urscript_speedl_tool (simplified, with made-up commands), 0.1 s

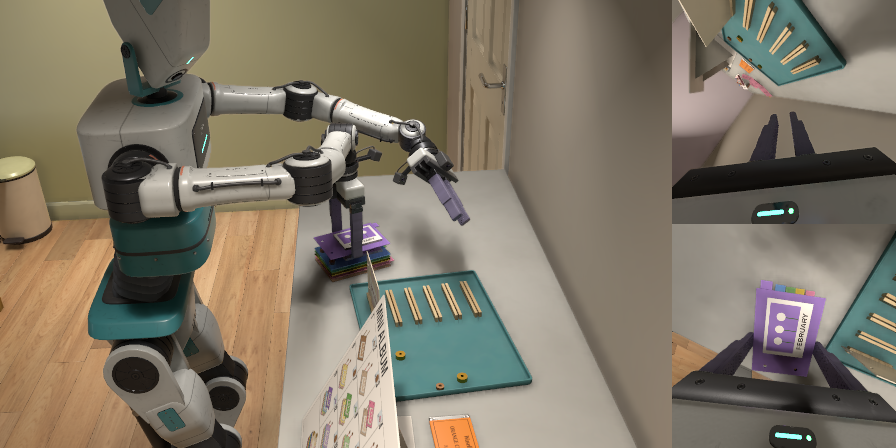R -25 872 1488, -1 100 1, 38 1 -93, 109. L 223 774 1399, 31 38 -87, 59 64 49, 22. Base. Camera 1761, -3 49 87, 100 6 0

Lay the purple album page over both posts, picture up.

right: speedl(in_tool([-0.001, 0.001, 0.028, 0.00, 0.00, 0.00]), a=5)
right: rq_move(44)
left: speedl(in_tool([0.000, 0.000, 0.000, 0.00, 0.00, 0.00]), a=5)
left: rq_move(210)
set_base([0.000, 0.000, 0.00])
